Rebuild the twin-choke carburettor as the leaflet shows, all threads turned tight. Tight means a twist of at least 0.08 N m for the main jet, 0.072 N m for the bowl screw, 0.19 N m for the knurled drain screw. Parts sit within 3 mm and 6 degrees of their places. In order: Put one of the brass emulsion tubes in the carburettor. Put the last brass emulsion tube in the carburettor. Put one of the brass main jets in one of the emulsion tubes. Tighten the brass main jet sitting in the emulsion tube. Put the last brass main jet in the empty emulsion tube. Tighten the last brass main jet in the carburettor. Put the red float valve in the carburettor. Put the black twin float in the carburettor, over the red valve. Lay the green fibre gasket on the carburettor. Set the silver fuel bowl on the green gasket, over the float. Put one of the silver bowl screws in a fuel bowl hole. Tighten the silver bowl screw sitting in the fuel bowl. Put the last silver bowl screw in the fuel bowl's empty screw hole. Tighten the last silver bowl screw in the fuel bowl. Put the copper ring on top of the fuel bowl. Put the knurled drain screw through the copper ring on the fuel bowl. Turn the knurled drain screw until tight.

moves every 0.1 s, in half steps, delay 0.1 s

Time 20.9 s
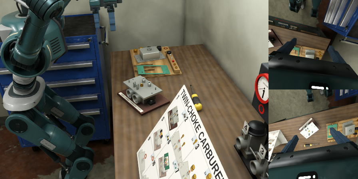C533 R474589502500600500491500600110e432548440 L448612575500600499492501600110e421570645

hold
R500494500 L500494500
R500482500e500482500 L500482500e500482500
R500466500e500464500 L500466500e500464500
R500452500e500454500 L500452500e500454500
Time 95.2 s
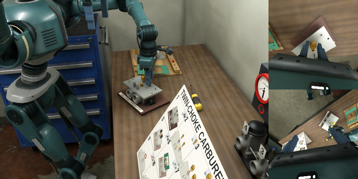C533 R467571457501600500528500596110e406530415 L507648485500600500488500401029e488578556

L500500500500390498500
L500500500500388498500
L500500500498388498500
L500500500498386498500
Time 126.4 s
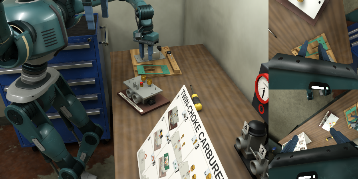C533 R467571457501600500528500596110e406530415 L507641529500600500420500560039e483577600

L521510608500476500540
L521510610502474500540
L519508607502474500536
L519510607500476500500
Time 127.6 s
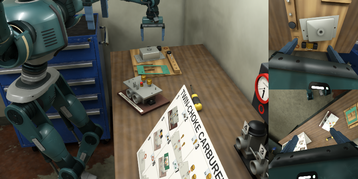C533 R467571457501600500528500596110e406530415 L521647599500600500400500507102e455585635

L507544541500490500500
L503538514
L502522500
L500508498
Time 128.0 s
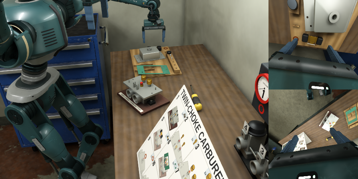C533 R467571457501600500528500596110e406530415 L523656609500600500400500499102e454587636

hold
hold
hold
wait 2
L502518502
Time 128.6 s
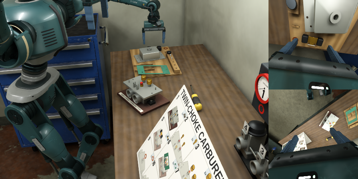C533 R467571457501600500528500596110e406530415 L523656609500600500400500499102e454587636

L504538502
L504542502
L502532500
L500516500
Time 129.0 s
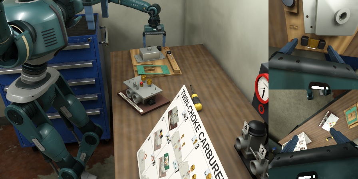C533 R467571457500600500528500596110e406530415 L524663609500600500400500499102e455588635

hold
L500500500
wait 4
L500500500500500500495
hold
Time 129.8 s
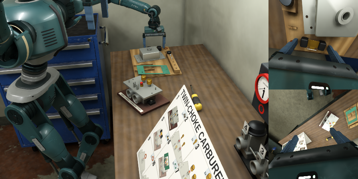C533 R467571457501600500528500596110e406530415 L524665609500600500400500499102e456589634

L500500500500500500495
hold
L500500500500500500495
hold
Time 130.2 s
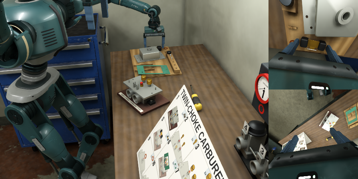C533 R467571457501600500528500596110e406530415 L524665609500600500400500499093e456589634

L500500500500500500495
hold
L500500500500500500495
hold
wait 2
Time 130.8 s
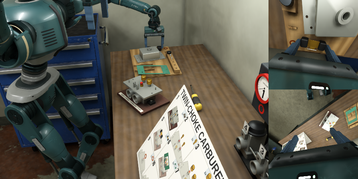C533 R467571457501600500528500596110e406530415 L524665609500600500400500499084e456589634

L500472500
L500444496500498500500
L497424482500490500500
L492420467500480500500e496478500
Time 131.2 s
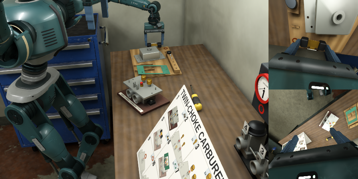C533 R467571457501600500528500596110e406530415 L524657608500600500400500498084e455587635

L491438453500472500500
L488464443500466500500
L488484439502464500500
L488490437500464500500
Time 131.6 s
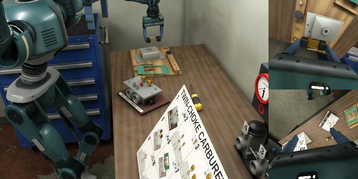C533 R467571457500600500528500596110e406530415 L521645598501600500403501476084e455584635

L488492435500464500500
L486492433500462500500
L486494431500462500500
L487494429500464500500
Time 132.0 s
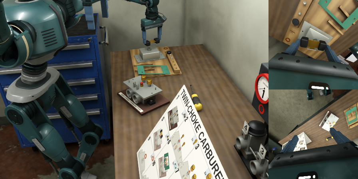C533 R467571457500600500528500596110e406530415 L519644584500600500413500451084e459583632

L485492427500464500500e530484472
L485490425500462500500
L485490423500462500500
L485490419500462500500
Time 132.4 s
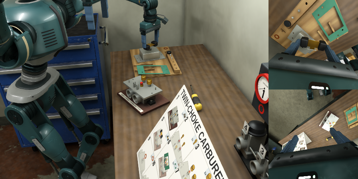C533 R467571457501600500528500596110e406531415 L515642568500600500429500429084e465581626

L485492421498462498500
L485492423498464498500
L485492423500464500500
L485490421500462500500
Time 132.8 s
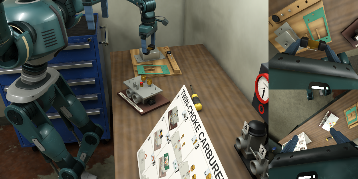C533 R467571457501600500528500596110e406531415 L512640551500600500451500413084e473579618

L485492421500462500500
L483492421500464500500
L483490421500464500500e528480440
L485490421500462498500
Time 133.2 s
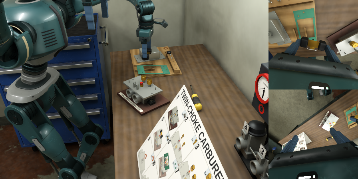C533 R467571457501600500528500596110e406531415 L508638534499600500476500403084e480577606

L485490421500462498500
L483492421498464500500
L485492421498464500500
L485492421500462498500
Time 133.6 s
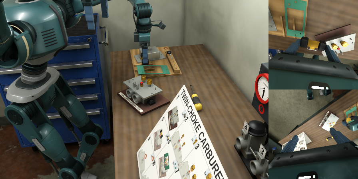C533 R467571457500600500528500596110e406530415 L504636517500600500504500400084e485573592

L485492421500464498500
L483490421498464498500
L483492421498462500500
L485494423500464500500
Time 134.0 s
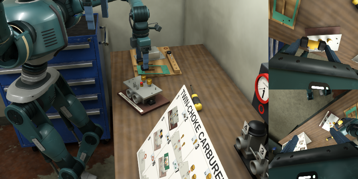C533 R467571457500600500528500596110e406530415 L500635500500600500531500405084e488572577

L487500429500468500500
L488508439500472498500
L492520461498480498500
L497526482
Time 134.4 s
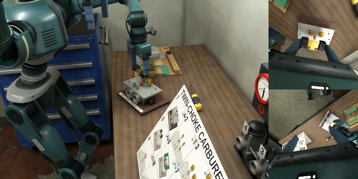C533 R467571457501600500528500596110e406530415 L497635486500600500552500414084e487572561

L500518494500498500500
hold
L500502500500500500500
L500500502
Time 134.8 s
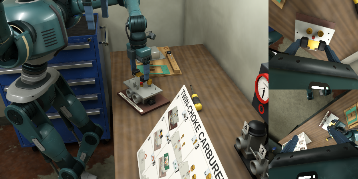C533 R467571457501600500528500596110e406530415 L497639485500600500554500416084e487574559

L500500502
hold
hold
L500512500
L498522500
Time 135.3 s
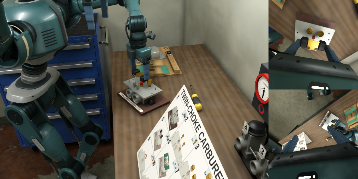C533 R467571457501600500528500596110e406530415 L497639485500600500553500415084e487574559

L498528500
L500524500502500498500
L500522500
L500522500
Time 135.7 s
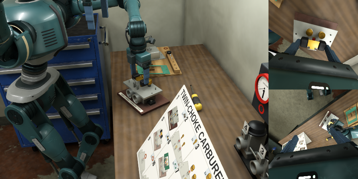C533 R467571457501600500528500596110e406530415 L497645485501600501553500415084e488576558

L502522500500500498500
L502520500
L500512500
hold
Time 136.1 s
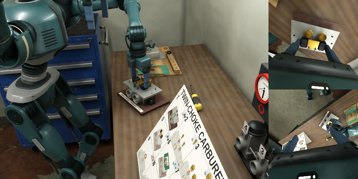C533 R467571457501600500528500596110e406530415 L497649485502600501554500416084e488578558

hold
L500502500500500500510
L500502500500500500508
hold
hold
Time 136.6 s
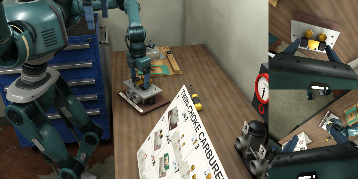C533 R467571457501600500528500596110e406530415 L497649485502600501554500416092e488578558

hold
hold
L500474500
L502450504500502502500
L512442529498508504500e500468534
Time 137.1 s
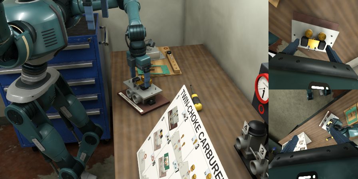C533 R467571457500600500528500596110e406530415 L497645485502600501553500415092e488578558

L524452558498514504500
L535472580498518504500
L536494589500520504518
L538506593500520504500
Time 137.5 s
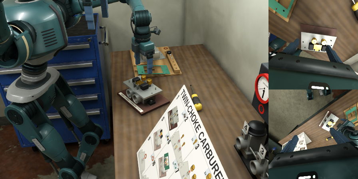C533 R467571457501600500528500596110e406530415 L503637498499600499544499410092e488573570

L540508593500520504500
L540510593500520504500
L538514593500520502500
L538522591500520502500
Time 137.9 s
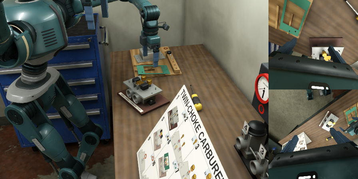C533 R467571457501600500528500596110e406530415 L512639518497600499530500405110e487575586

L536530587500520504500
L537540585500520504500
L535546580500518504500
L528550568500516504500e488520531
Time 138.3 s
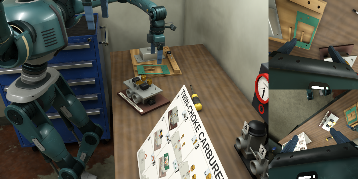C533 R467571457501600500528500596110e406530415 L520646536495600499515500401110e484580599

L523550554500514502500e493518520
L514542529500508502500e495516510
L505534514500502502500e500514502
L502520502
